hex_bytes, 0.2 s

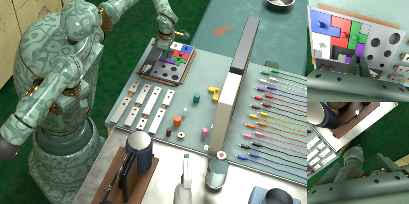R -233 1092 893, 0 100 0, -68 0 -74, 110. L 83 1313 1413, 0 100 -1, -35 0 -94, 11. Base. Camera 1359, 2 75 66, 100 -2 0

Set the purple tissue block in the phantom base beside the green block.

800800800800800800000805801824800800800FFF800800800
